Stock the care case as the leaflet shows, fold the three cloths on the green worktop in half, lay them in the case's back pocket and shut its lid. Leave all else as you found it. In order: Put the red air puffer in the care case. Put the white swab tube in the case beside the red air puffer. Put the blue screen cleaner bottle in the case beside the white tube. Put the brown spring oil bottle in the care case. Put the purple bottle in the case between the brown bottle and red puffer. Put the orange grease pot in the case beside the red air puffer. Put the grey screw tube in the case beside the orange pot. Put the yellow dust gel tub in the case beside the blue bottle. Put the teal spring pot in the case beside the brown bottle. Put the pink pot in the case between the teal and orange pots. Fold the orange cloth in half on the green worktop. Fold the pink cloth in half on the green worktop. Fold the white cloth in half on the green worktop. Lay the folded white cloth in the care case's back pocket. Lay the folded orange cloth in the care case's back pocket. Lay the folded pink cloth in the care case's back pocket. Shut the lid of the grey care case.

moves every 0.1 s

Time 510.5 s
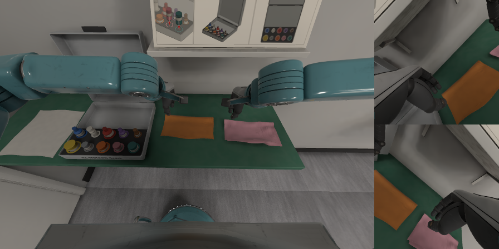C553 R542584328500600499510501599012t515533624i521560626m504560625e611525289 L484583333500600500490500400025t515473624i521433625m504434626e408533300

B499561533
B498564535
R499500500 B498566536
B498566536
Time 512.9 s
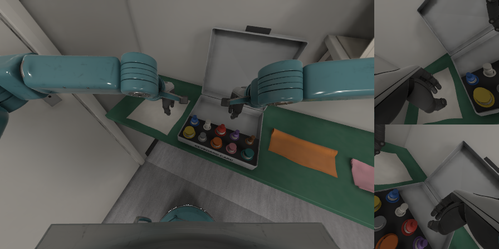C553 R541584328500600499510501599012t515533624i521560626m504560625e610525289 L484583333500600500490500400025t515473624i521433625m504434626e408533300

hold
hold
hold
hold
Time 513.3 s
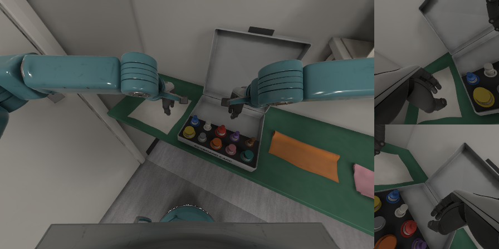C553 R542583328500600500510500599012t515533624i521560626m504560625e611525289 L484583333500600500490500400025t515473624i521433625m504434626e409533300

hold
hold
hold
R498500501t500496500i500505500m500504500 L498500502t500504500i500496500m500496500
R494500502500501500500t500490500i500510500m500510500 L496501504500501500500t500510500i500491500m500490500
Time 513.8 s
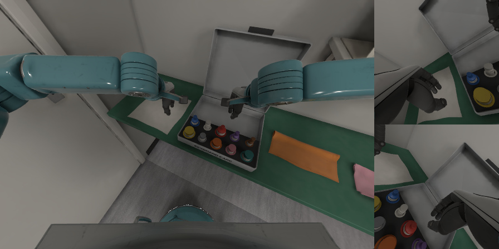C553 R541584328500600500510500599014t515532624i521561626m504561625e610525289 L484583333500600500490500400026t515473624i521432625m504433626e408533300

R489501504500502500500t500485500i500515500m500515500 L493502508500502500500t500511500i500490500m500489500
R486502505500503500500t500486500i500514500m500513500 L489502511500503500500
R481502507500504500500 L485503515500504500500
R476501509500505500500t500496500 L483503518500505500500
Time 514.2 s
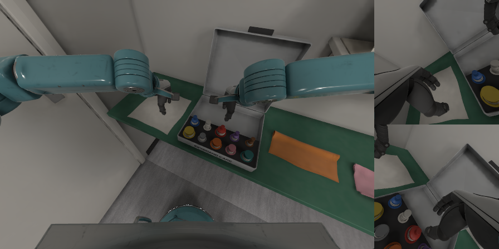C553 R535584330500600499515501599045t515517624i521577626m504577625e604525294 L479584338500600500486500401047t515484624i521423626m504422626e404534298

R472502511500505500500 L480504521500505500500
R469503511501506500500 L478504523500505500500
R468503511501506500500 L476504524501506500500
R468502512501506500500 L476505525501506500500
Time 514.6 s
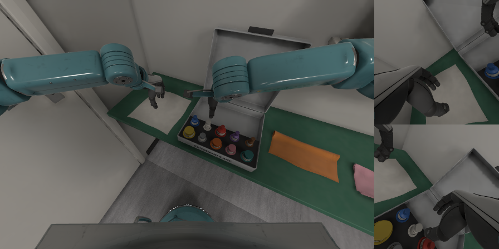C553 R522585335500600500523500597047t515516624i521578626m504578625e589526302 L470586347500600500478500402047t515484624i521422626m504422626e397536294

R467503513500506500500 L476505525500506500500e489500492
R468504513500507500500 L477505525500506500500
R469507513501506500500 L477505525501506500500
R470509513501506500500 L477508524500506499500
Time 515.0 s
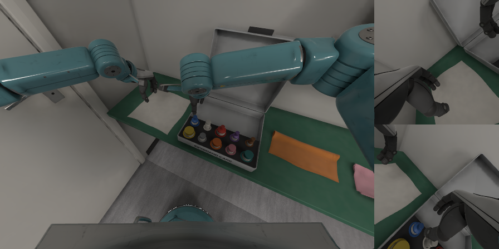C553 R508587340500600500533500595047t515516624i521578626m504578625e572528307 L460588358500600500469500405047t515484624i521422626m504422626e394537291

R472513514501505500500 L478511523500506500500
R474516515501505500500 L479514523501505500500
R477519516501504500500 L481517521501505500500
R480521515500504501500 L483519519501504500500
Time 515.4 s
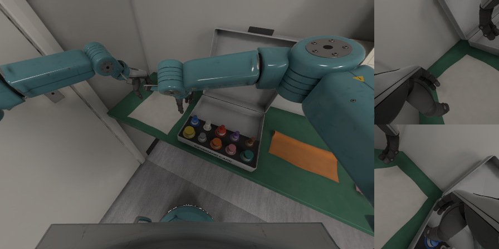C553 R497594347501600500540499592047t515516624i521578626m504578625e557533308 L451594368500600500461500408047t515484624i521422626m504422626e394540291

R484521514500503501500 L487520517500504500500
R487519512501502500500e481517498 L489519515500503500500
R489517510501502500500e484521497 L491517512501502500500
R490514509e487521496 L492515509501502500500
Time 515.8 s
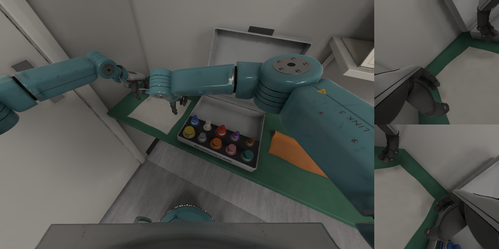C553 R491602352501600500544500590047t515516624i521578626m504578625e548540307 L446602375500600500457500410047t515484624i521422626m504422626e396544292

R492511508501501500500e489517496 L494511508
R494509506e491513497 L495509506500501500500
R495507504e494510497 L497507504500501500500
R497504502500501501500e496508498 L498504503
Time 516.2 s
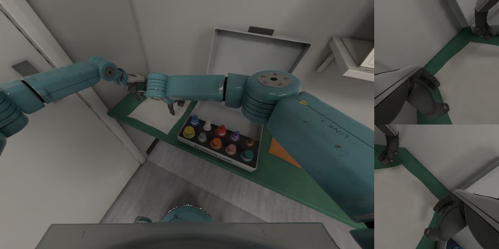C553 R488606355501600500545499590047t515516624i521578626m504578625e544546306 L444606377500600500455501411047t515484624i521422626m504422626e398547293

R499502501
hold
hold
hold
hold
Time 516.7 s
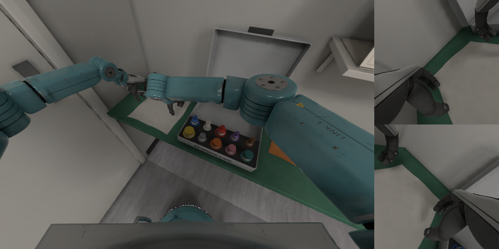C553 R488607355500600500545500589047t515516624i521578626m504578625e544547305 L443607378500600501455501411047t515484624i521422626m504422626e398547293

R500502500 L500503500
R500505500 L500506500
R500509500 L500509500
R500512500e498511498 L499512500
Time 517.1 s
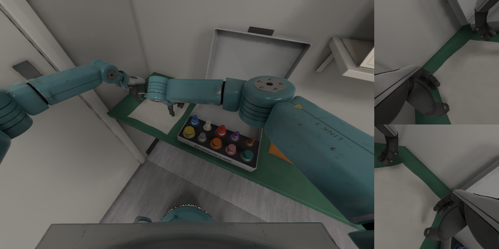C553 R488610355500600500545500589047t515516624i521578626m504578625e544548305 L443610378500600501455501411047t515484624i521422626m504422626e399548294

R500514500e498516497 L499514500
R500514499e498514497 L500514500500501500500
R500512499 L501513500
R500510500501500500500 L500511500
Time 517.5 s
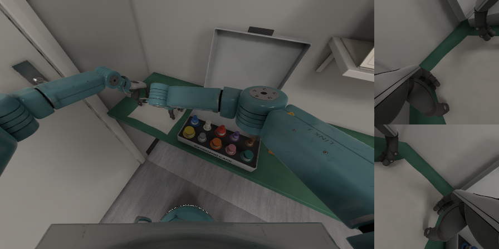C553 R488615355500600500545500589047t515516624i521578626m504578625e543554304 L443616378500600501454501411047t515484624i521422626m504422626e400551294

R500508500 L500507500
R500505500 L500504500
L500502500
R500501500
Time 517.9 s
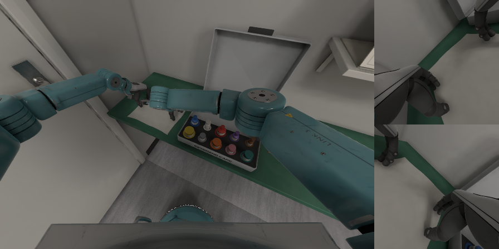C553 R488617355500600501545499589047t515516624i521578626m504578625e543555304 L443617378500600501454501411047t515484624i521422626m504422626e400552294

hold
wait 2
R500501500 L500501500
R500502500 L500503500
R500503500 L500503500
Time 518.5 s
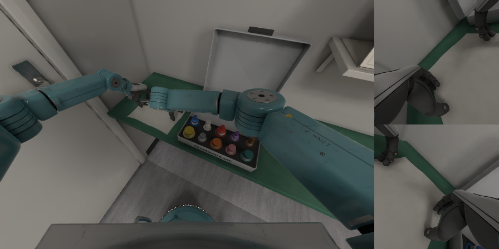C553 R488618355500600501545499589047t515516624i521578626m504578625e542555303 L443618378500600501454501411047t515485624i521423626m504422625e401552294

R500503500 L500503500
L500504500
hold
Lm499500500
Lt500499500
hold
Rt501500500 Lm500499500
L499503500
Rm499500500
Rt501503500i500497500m500498500 Lt500497500i500503500m500502500
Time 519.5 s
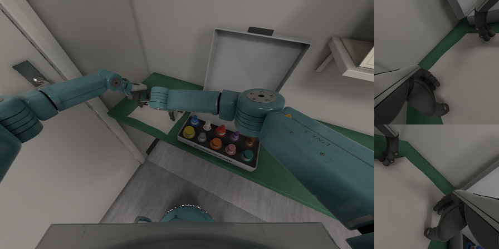C553 R487618355500600501545499589047t515516624i521578626m504578625e542555304 L443618378500600501454501411047t515485624i521422625m504422625e401553294

Rt500509500i500491500m500492500 Lt500492500i500509500m500508500
Rt500512500i500487500m500488500 Lt500488500i500512500m500512500
Rt500505500i500494500m500488500 Lt500495500i500508500m500508500
Rt501498500i500494500m500495500 Lt501490498i500505498m500502499
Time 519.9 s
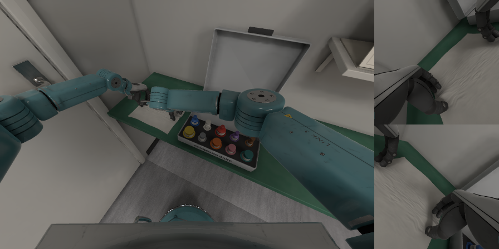C553 R487618355500600501545499589033t514519625i521568626m504566625e542555304 L443618378500600501454501411034t515480625i521432626m504432625e401553294

Rt501505499i500496499 Lt501482496i499510497m500504498
R501503501500500499500t501514498i500491498m500499499 Lt502475494i499513496m500506498
Rt502523495i500487496m500496498 Lt502480495
Rt502524494i500488496m500495498 L500502500t501489497i500507498m500505499
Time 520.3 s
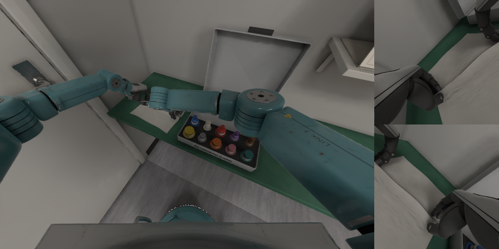C553 R487618355501600500545499589012t516532622i521556623m504563624e542555303 L443618378500600501454501411004t517459620i520444622m504436623e401553294

Rt502518495i500491497m500494498 Lt500495499m500505500
Rt501508498 L499502499
R500501500t500504500i499497500m500497500 L499503499t500497500i500503500
R500502500t500501500i499498500 Lt499500501i500502501
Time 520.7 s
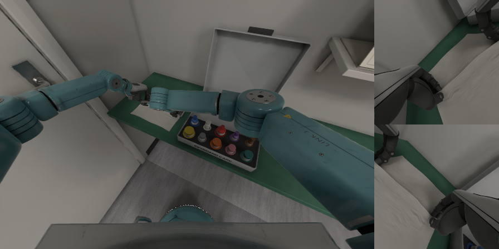C553 R488618355501600501545499589002t516540621i521554623m504559623e542556303 L443618378501600501454501411003t517459621i521444623m504438624e401553294

R500504500t500498501i500499500m500500501 Lt499503502i500501501
Rt500497502i500499501 Lt499504502i500500501
Rt500495502i500501501m500501501 L499504499t499504502m500502501
Rt499495502m500501502 Lt499504501i500499501
R500503500t499494502i500502501
Lm500502500
Rm500501501 Lt500503501
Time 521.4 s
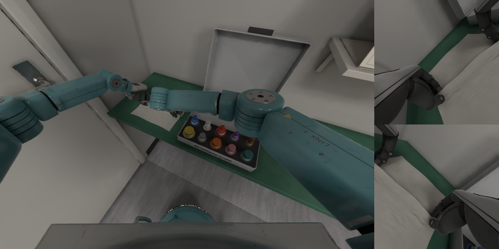C553 R488618356501600501545499589003t516537622i521554624m504557624e542555303 L443618378501600502454502411008t515464623i521444625m504439625e401553294

Li500498501
Rt500494502 L499504499t500503501
hold
R499503499
Rm500501501
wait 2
Rt500499500i500498500m500499500 Lt500498500i500501500m500503500
Rt500506498i500494498m500497499 Lt501491497i500505498m501505499
Rt501513495i500490496m500495498 Lt502484494i500509496m501507497
Rt501514495i499489496m500495498 Lt502484494i499510496m501508497
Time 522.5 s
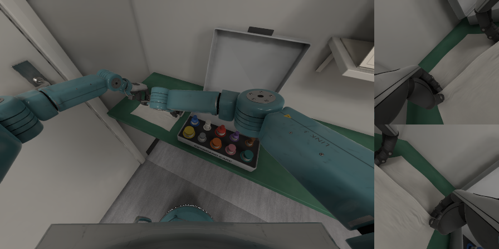C553 R488618356501600501545499589001t516538622i521553624m504555624e542555303 L443618378501600502454502411003t516461623i521446624m504440625e401553294

hold
Rt501514495i499489496m500496499 L499503499
Lt502485494i500511496m500502500
Rt502515494i500488495m500495498
Lm500503499
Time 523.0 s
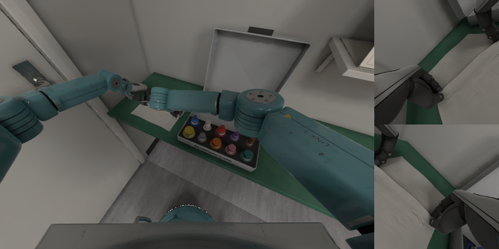C553 R488618356501600501545498589000t515539623i521552624m504554624e542555303 L443618378501600501454501411000t516460623i521446624m505447623e401553294

Rm501495498 Lt501485494i499512495
Ri499488495
Rt501516494 Lt501484494
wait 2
R499503499i499487495 L499503499m500503499
R499502499 L499502500
R499500499m500495498 L499500500i499513495
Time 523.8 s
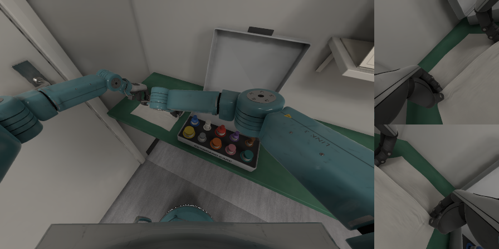C553 R488618355501600501545499589000t516539623i522552625m505553624e542555303 L443618378501600501454501411000t516459623i521446625m505448623e401553294

R499498499t501517494 L499497500
R499495499 L499494500
R500492500 L500492500m500503499
R500490500i498486494m500496498 L501490500t502483493
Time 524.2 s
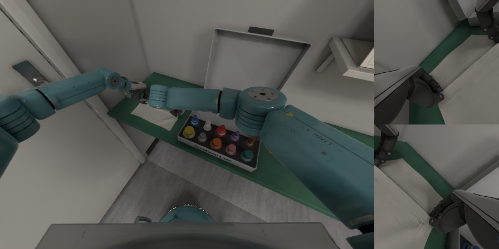C553 R488615355501600501545499589000t516540623i522552625m504551623e543554304 L443615378500600501454501411000t516460623i521446625m505448623e400552294

R500489500499500501500t502517493 L500489500499500500500
R500488500 L500488499
R500487500i495488495m500496499 L500487499i499513495
R499486498 L499486499
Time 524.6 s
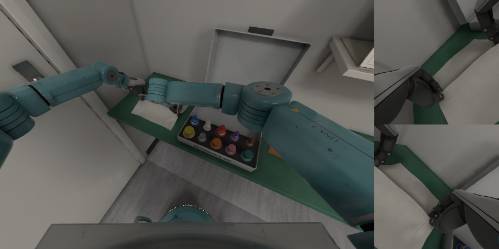C553 R487610355500600500545500589000t515540623i522551625m504551623e544551305 L443610377500600500454500411000t516460623i520446625m504448623e399549293

R499486498 L499486498m500503499
R499487497t503517493i499486494m501496498 L498487498
R499487497 L498487497i500514494
R499487497 L498487497t502482493m500503499
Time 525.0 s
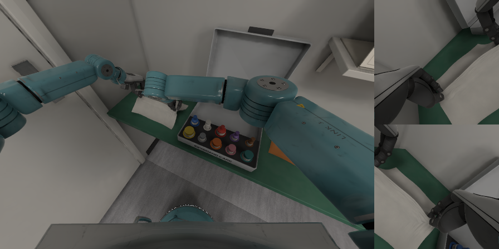C553 R487604354500600500545500589000t515540623i526548625m504551624e544548305 L442604376500600500454500411000t516460623i521447625m504449623e397547292

R499487496i494489495 L498486497
R498487496m500495498 L498486497
R498486497 L498487496
R498487496i498487494 L498487496499500501500
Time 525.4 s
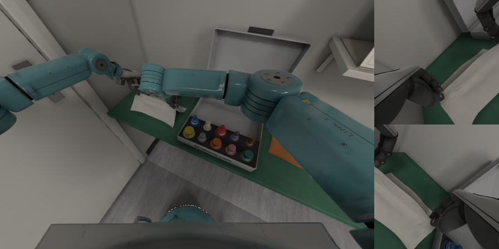C553 R486598352500600500545500589000t513540623i520550625m504551624e544545306 L442598375500600500454500411000t516460623i522447625m504449623e395544291

R498487496 L497486497
R499486497 L498486497e496490498
R499486496 L498487497
R499487496t506517494 L498487497
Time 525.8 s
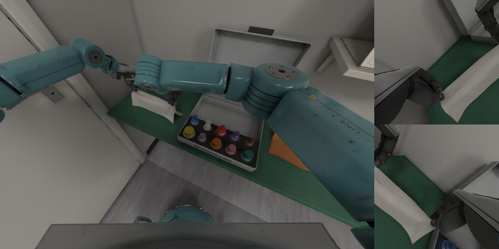C553 R485592350500600500545500589000t511540623i518550625m504551624e544542306 L441592373500600499454499411000t517460623i522447625m504449623e393540290

R499487497 L497487497
R499487497499500500500e500488500 L497486497
R499487496e500486500 L497487497
R499487496 L498488497
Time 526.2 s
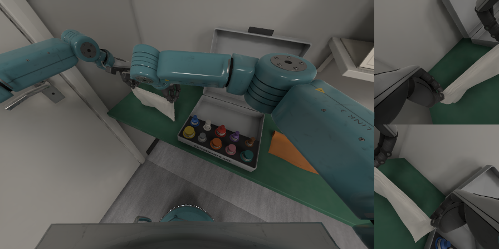C553 R485586349499600500545501589000t511541623i518550625m504551624e544538307 L440586372500600499454499411000t516459623i522447625m504449623e392538289

R499490497 L498489497
R499492498t506517493 L498492498
R499495498 L498495499
hold
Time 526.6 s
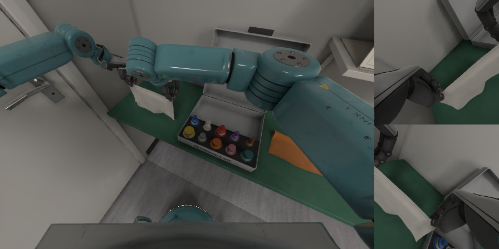C553 R484583348499600499545501589000t511541623i518550625m504551624e544535306 L440583371500600499454499411000t516459623i522447625m504449623e391537289

hold
hold
hold
hold
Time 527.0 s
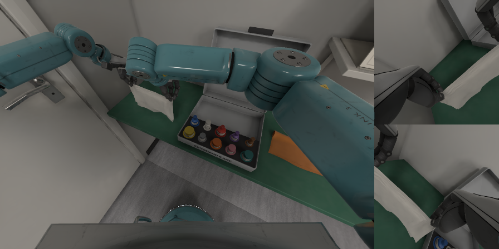C553 R484583348499600499545501589000t511541623i518550625m504551624e544535306 L440583371500600499454499411000t516459623i522447625m504449623e391537289

hold
hold
hold
hold
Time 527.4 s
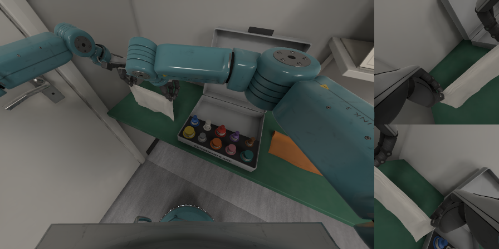C553 R484583348499600499545501589000t511541623i518550625m504551624e544535306 L440583371500600499454499411000t516459623i522447625m504449623e391537289

hold
hold
hold
hold
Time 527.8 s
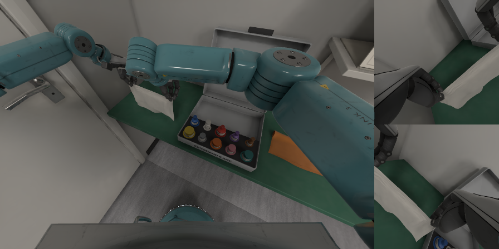C553 R484583348499600499545501589000t511541623i518550625m504551624e544535306 L440583371500600499454499411000t516459623i522447625m504449623e391537289

hold
hold
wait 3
R501502501 L500503502
R502505503 L501506503
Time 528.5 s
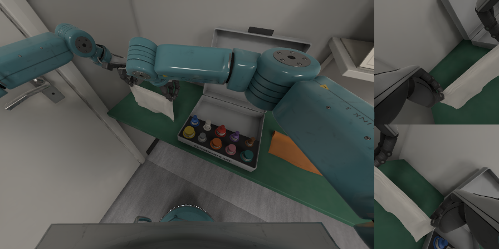C553 R484584348499600499545501589000t511541623i518550625m504551624e544535307 L440584371500600499454499411000t516459623i522447625m504449623e391537289

R503509505 L502509504501499500500
R503512506500500499500 L502512505
R504513506 L502514507
R504513507 L503513508
